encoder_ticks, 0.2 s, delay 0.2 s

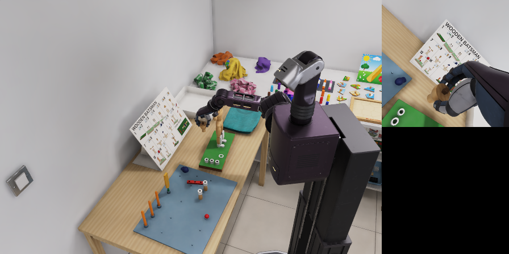R joints -33 45 43 102 49 -60 9, 306 -538 277, 0 0 -100, 89 -46 0, 26, tips 12 20 104, 21 60 105, 5 59 105, -9 35 47, -18 35 43. Torso joints 852. Base. Camera 392 758 1335, -1 -77 -63, -99 8 -8
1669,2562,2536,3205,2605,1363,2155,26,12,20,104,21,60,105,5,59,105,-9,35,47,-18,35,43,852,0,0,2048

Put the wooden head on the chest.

1607,2634,2702,3063,2789,1331,1957,11,14,40,98,18,49,102,5,50,102,-9,36,46,-18,34,43,852,0,0,2048
